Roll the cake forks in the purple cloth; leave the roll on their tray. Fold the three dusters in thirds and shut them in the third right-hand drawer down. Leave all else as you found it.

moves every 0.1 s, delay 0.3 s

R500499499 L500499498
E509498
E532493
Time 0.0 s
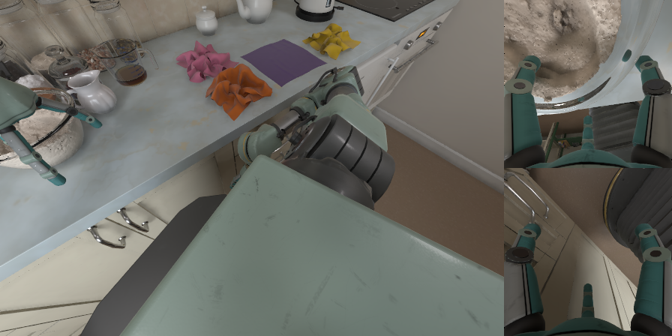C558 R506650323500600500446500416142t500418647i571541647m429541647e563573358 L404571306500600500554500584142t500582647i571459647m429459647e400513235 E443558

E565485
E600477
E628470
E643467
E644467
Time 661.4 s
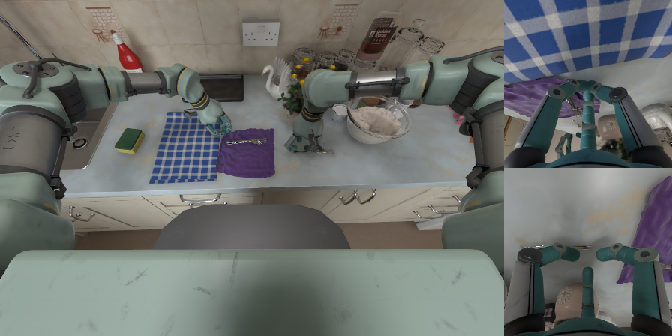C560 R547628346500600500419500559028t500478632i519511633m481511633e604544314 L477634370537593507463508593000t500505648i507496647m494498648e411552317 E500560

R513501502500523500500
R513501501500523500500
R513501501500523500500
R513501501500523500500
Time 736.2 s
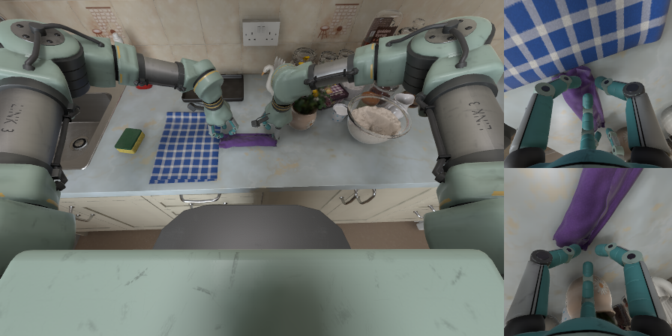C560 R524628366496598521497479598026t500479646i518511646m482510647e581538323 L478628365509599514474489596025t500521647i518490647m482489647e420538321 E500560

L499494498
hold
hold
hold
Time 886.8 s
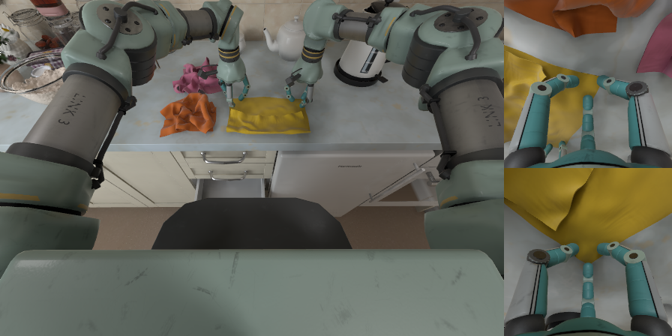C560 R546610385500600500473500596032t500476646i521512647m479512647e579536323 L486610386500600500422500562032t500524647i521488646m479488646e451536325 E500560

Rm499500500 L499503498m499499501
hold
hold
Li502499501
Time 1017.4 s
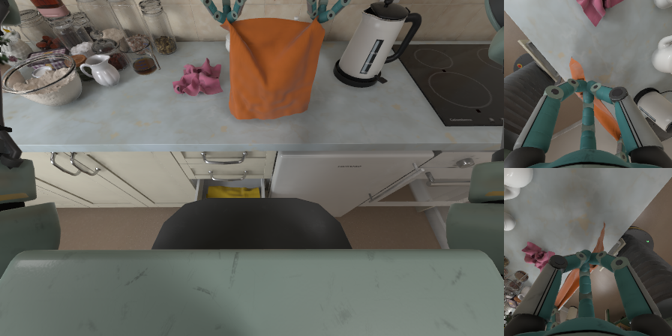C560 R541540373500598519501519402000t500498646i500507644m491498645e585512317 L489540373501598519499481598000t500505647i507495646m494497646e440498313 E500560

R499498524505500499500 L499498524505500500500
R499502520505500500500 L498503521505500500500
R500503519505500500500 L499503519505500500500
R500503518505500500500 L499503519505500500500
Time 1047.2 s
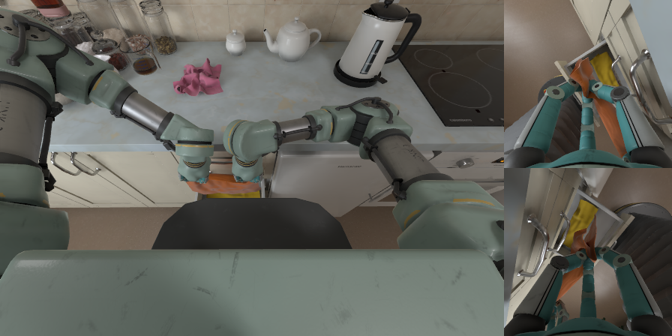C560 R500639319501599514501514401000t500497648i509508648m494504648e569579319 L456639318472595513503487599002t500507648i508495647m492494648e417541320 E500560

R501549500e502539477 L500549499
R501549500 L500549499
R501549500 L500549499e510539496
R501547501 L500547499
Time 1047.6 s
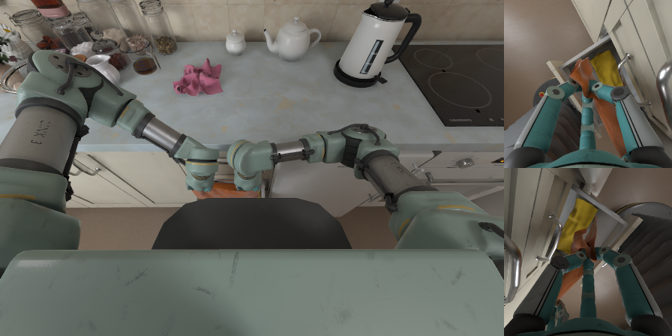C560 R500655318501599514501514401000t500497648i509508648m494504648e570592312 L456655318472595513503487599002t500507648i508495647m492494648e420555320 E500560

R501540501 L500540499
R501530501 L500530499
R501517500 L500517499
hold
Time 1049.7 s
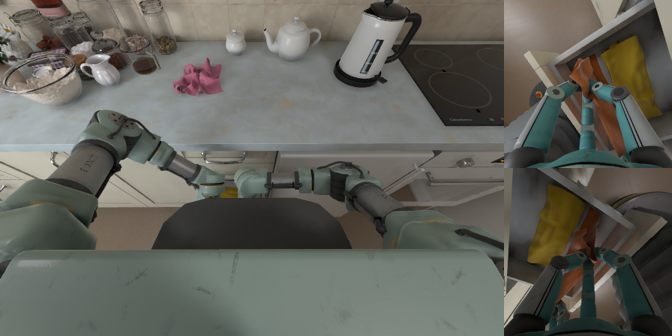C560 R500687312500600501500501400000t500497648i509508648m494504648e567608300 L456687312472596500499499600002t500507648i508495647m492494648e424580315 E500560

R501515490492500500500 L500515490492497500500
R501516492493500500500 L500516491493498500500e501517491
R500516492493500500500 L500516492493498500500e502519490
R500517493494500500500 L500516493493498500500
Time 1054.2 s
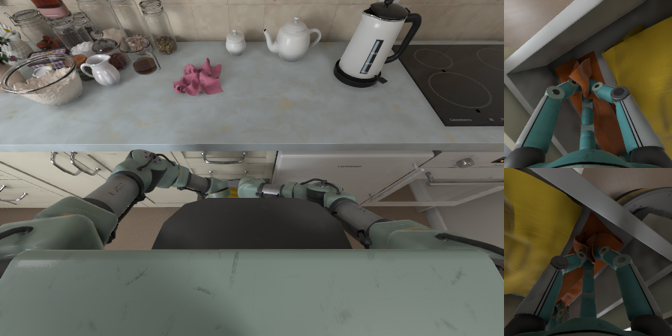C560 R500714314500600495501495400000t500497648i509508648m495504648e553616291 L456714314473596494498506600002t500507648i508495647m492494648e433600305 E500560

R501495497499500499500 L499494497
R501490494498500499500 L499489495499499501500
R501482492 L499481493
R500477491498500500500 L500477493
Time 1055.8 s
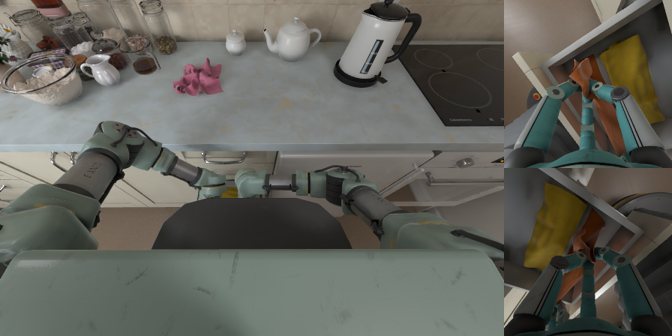C560 R500689315500600504501504400000t500497648i509508648m494504648e566609299 L455689315472596505500495600002t500507648i508495647m492494648e423582314 E500560

R501478511506500500500 L500479511505501501500
R500484508 L500484508504501501500
R501490504503500499500 L500490504
hold
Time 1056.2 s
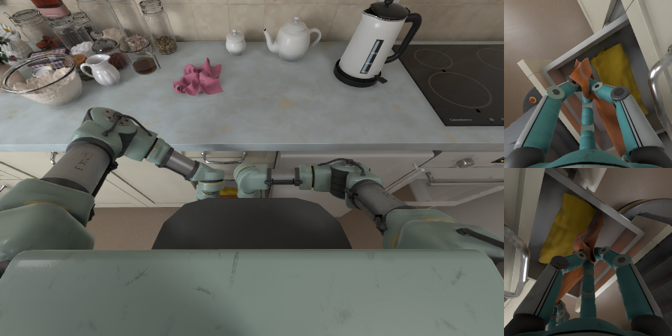C560 R500680320500599512501512401000t500497648i509508648m495504648e568605302 L455680320472595513502488599002t500507648i508495647m492494648e422575316 E500560

hold
R500499499
hold
hold
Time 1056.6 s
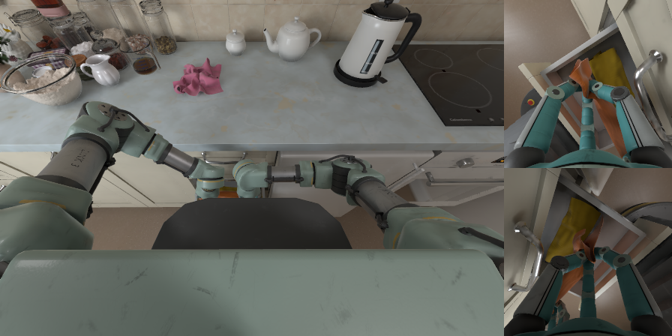C560 R500678321500599514501514401000t500497648i509508648m494504648e568604303 L455678321472595514503486599002t500507647i508495647m492494648e422573317 E500560

hold
R501501497499500500500 L500501497499500500500
R501504495498500500500 L500504495498499500500
R501508492496500500500 L500507492497499500500
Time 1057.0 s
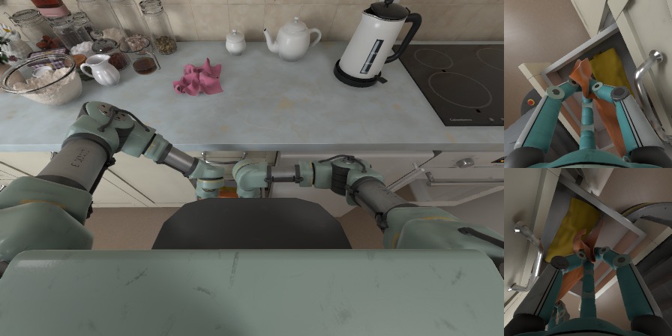C560 R500678321500599514501514401000t500497648i509508648m495504648e568604303 L455678321472595514503486599002t500507648i508495647m492494648e422573317 E500560

R501511490495499500500 L500510490496498500500
R501512489495499501500 L500512488495499500500
R501512488495500501500 L500513488495498500500
R501513488494500500500 L500513489494498500500
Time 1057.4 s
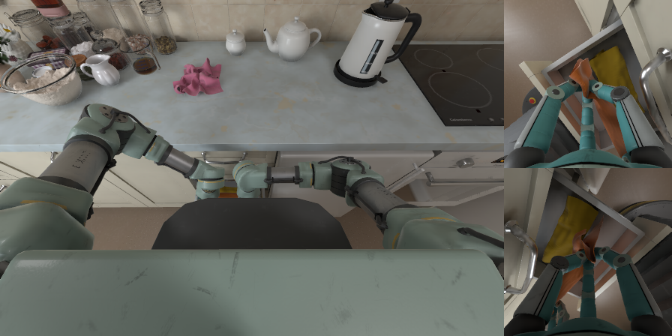C560 R500681319500600509501509400000t500497648i509508648m494504648e567605302 L456681319472596510502490600002t500507647i508495647m492494648e422575316 E500560

R501513488493500500500 L501513488494498499500
R500513489493500500500 L500513488493498500500
R500512489493500500500 L500513488493498500500
R500513489493500500500 L500513489493498500500
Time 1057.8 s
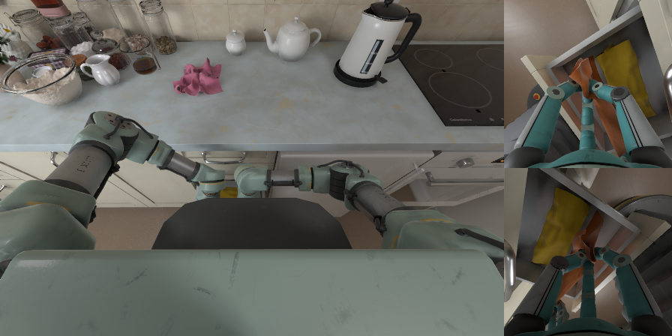C560 R500686315500600503501503400000t500497648i509508648m494504648e567607301 L456686315472596503500497600002t500507648i508495647m492494648e422579315 E500560

R501513488492500500500 L500513489493498500500
R501513489493500500500 L500513489493498500500
R501513490493500500500 L501513489493498500500
R501514490494500500500 L501513490494498500500
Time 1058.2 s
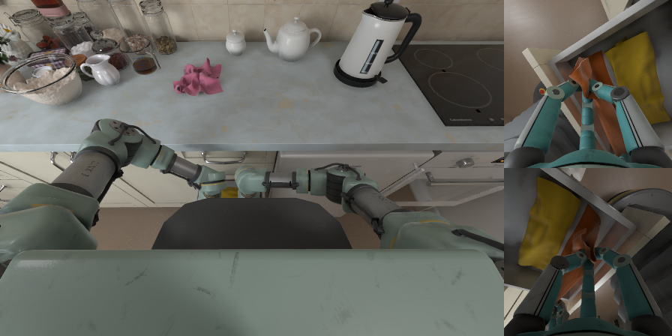C560 R500691311500600494501494400000t500497648i509508648m495504648e565609299 L455691311473596494497505600002t500507648i508495647m492494648e423583313 E500560

R501514490494500500500 L500514490494498500500
R501515491494500500500 L500514491495498500500
R501515492494500500500 L500515492495499500500
R501516493494500500500 L500516494495499500500
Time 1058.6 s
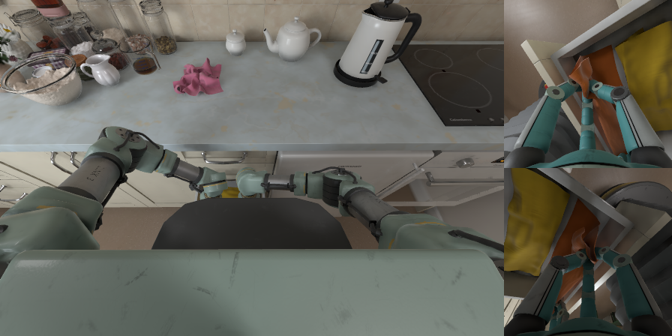C560 R500697307500599485501485401000t500497648i509508648m494504648e563611297 L456696307473595485495514599002t500507648i508495647m492494648e425588311 E500560

R500516494495500500500 L500516494495499500500
R500516496 L500516496
R501515497498500500500 L500516497498499500500
R501513498 L500514498
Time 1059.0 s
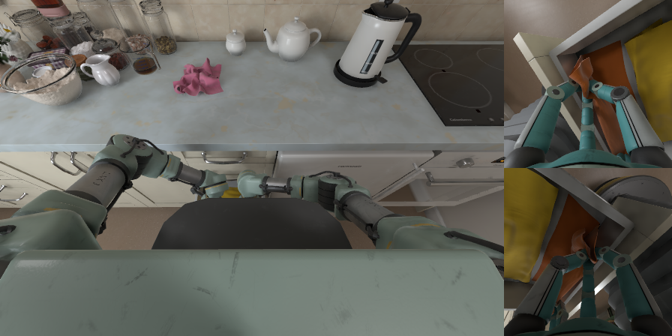C560 R500702305500598479501479402000t500497648i509508648m495504648e560613295 L456702305473594479493520598002t500507647i508495647m492494648e427592309 E500560

R501510498 L500510498
R501506499 L500505498
hold
hold
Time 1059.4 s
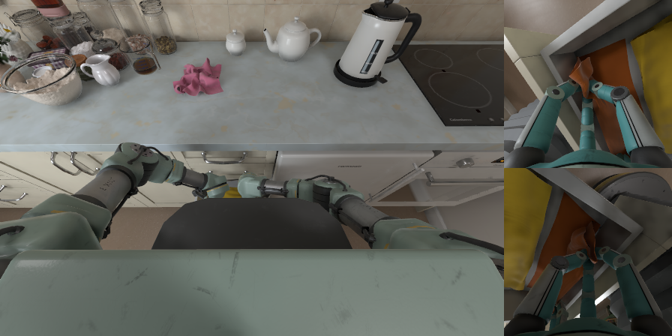C560 R500707304500597477501477403000t500497648i509508648m495504648e557615293 L456707304473594477493522597002t500507647i508495647m492494648e429597307 E500560

hold
R500500499 L500501500
R500502500 L500503500
R500505500501500499500 L500505500
R501507502502500499500 L500507499
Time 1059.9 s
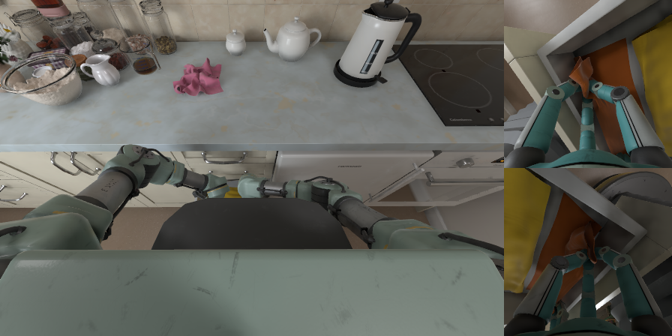C560 R500708304500597477501477403000t500497648i509508648m495504648e556615293 L456708304473594477493521597002t500507647i508495647m492494648e429597306 E500560

R500506504503500500500 L500508500500501500500
R501505507504500500500 L500508501
R500503509504500500500 L500507503502501500500
R501503510504499500500 L500505505504501500500
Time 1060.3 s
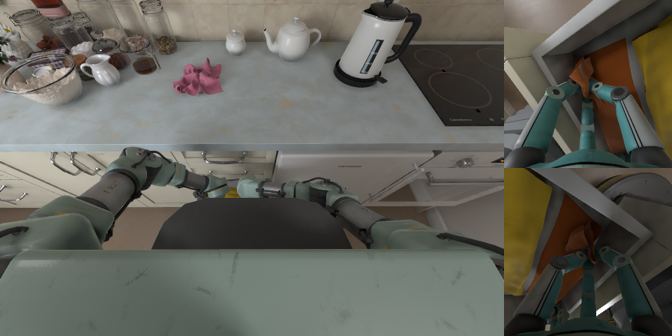C560 R500710305500598479501479402000t500497648i509508648m495504648e554616292 L456710304473594477493522597002t500507647i508495647m492494648e431599305 E500560

R501502510505500500500 L500504507505501500500
R501502510506500500500 L500503508505502500500
R500502510506500500500 L500503508506502500500
R500502510506500500500 L500502508506502501500
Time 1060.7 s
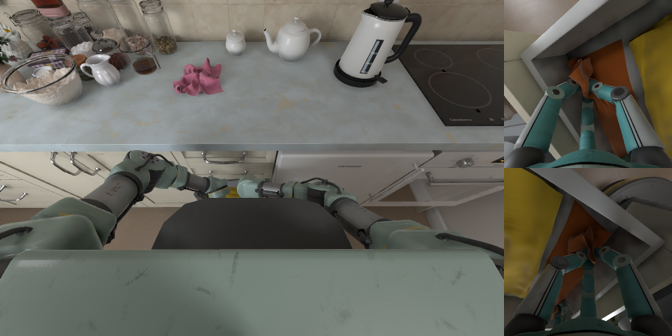C560 R500712309500599483501483401000t500497648i509508648m495504648e553616292 L456713306473594481494518598002t500507647i508495647m492494648e432601304 E500560

R500502509505500500500 L500502508507502501500
R501503509505500500500 L500502509506501500500
R501504509505500500500 L500502508506501500500
R501504509505500500500 L500501509505501500500
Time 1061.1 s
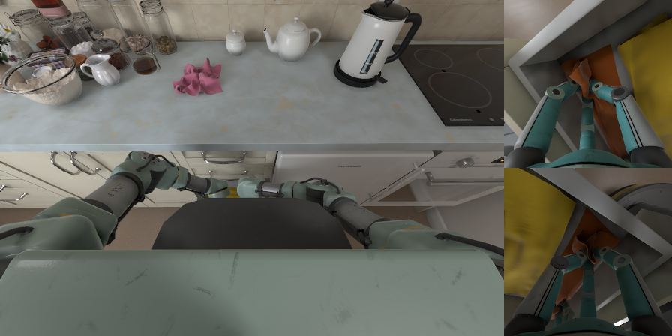C560 R500713313500600491501491400000t500497648i509508648m495504648e553616292 L456715310472595489497511599002t500507647i508495647m492494648e432601304 E500560

R500503507504500500500 L500501507504501500500
R501502505 L500500505503501500500
L500500502502501500500
R501500501501500500500 Le504499502
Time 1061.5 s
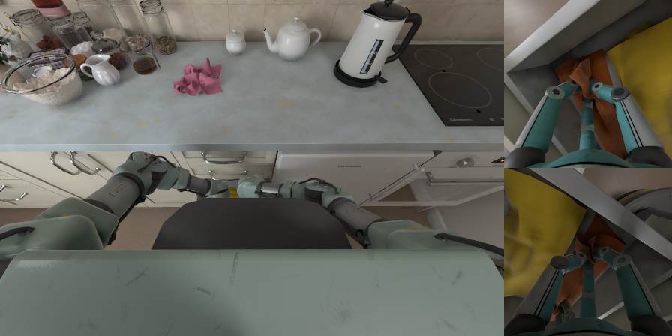C560 R500715316500600496501496400000t500497648i509508648m495504648e551616291 L456715313473596494498505600002t500507647i508495647m492494648e433601304 E500560

L500499500
hold
hold
hold
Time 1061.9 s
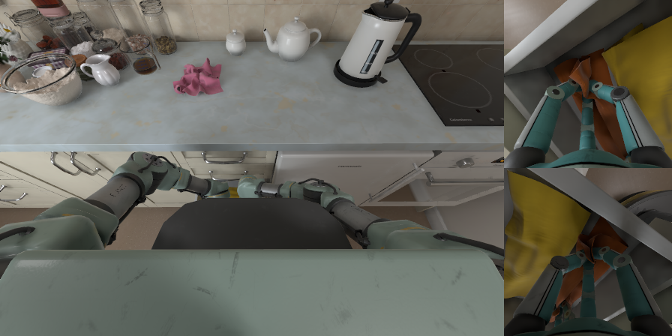C560 R500716317500600497501497400000t500497648i509508648m495504648e551616291 L456716314473596496499504600002t500507647i508495647m492494648e433601304 E500560

R501494496499500500500 L500494498
R501489492 L500488496499499500500
R501483488498500500500 L500480494498499501500
R501478484497500500500 L500475493497498501500
R501474485496500500500 L500471492497499500500
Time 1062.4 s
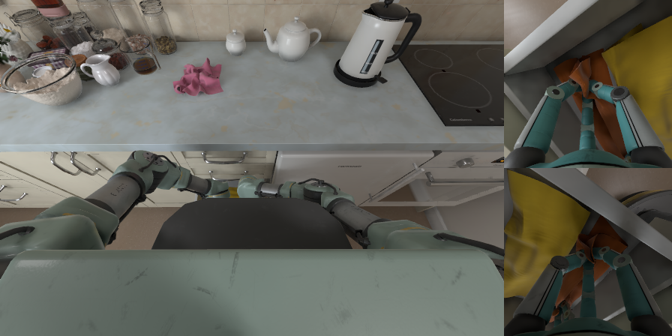C560 R500714316500600496501496400000t500497648i509508648m495504648e552616291 L456714313473596495498504600002t500507647i508495647m492494648e433600305 E500560

R501471487496500500500 L500470491497499500500
R500470490496500500500 L500470491497499500500
R501469491496500500500 L500470491497499500500
R501470491 L500470491497499500500
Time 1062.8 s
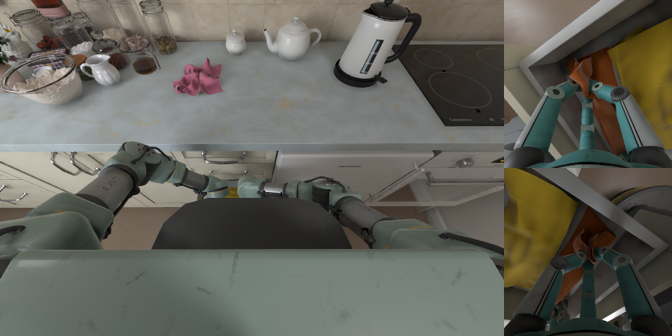C560 R500706311500600492501492400000t500497648i509508648m495504648e558615293 L455706311473596492497507600002t500507647i508495647m492494648e428594309 E500560

R501470491497500500500 L500470491497499500500
R500470489 L501471489
R501470487 L500472488498499501500
R500470487498500500500 L500472487
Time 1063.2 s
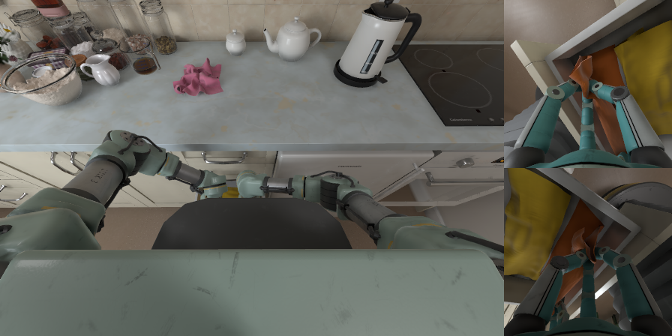C560 R500696308500599489501489401000t500497648i509508648m495504648e563612296 L456696308473596489496510599002t500507647i508495647m492494648e425587311 E500560

R501471486 L500472487
R501474484 L500474484499500500500
R501477481 L500478481
R501483481 L500483481
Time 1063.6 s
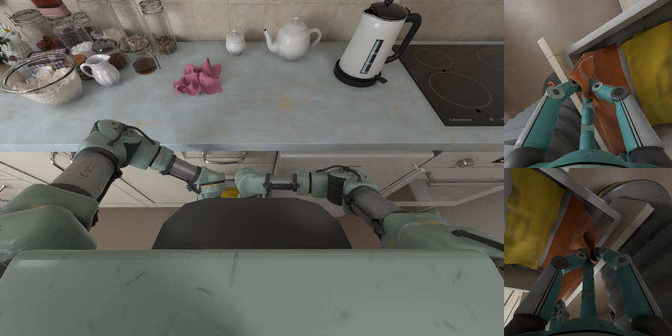C560 R500686304500599487501487401000t500497648i509508648m495504648e567609299 L456686304473595487495512599002t500507647i508495647m492494648e421581314 E500560

R501487484 L500488484
R500492490 L500492490e501496502
R500496495
hold
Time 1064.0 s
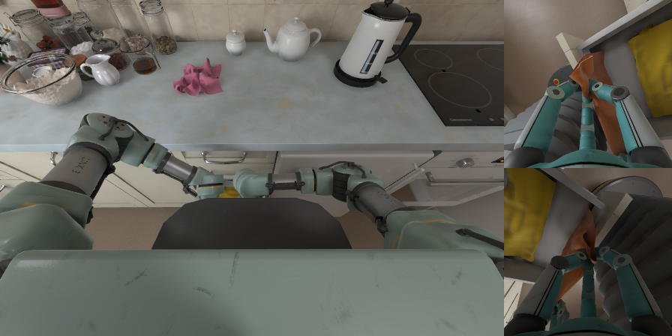C560 R500680298500599487501487401000t500497648i509508648m495504648e569607301 L456680298473595487495513599002t500507647i508495647m492494648e419578314 E500560

hold
hold
hold
hold
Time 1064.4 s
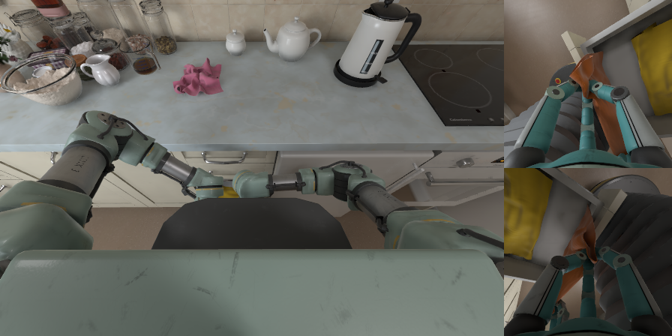C560 R500679297500599486501486401000t500497648i509508648m495504648e569607301 L456679297473595486495513599002t500507647i508495647m492494648e419577314 E500560

hold
hold
R501501501 L500502501
R501504503 L500504504
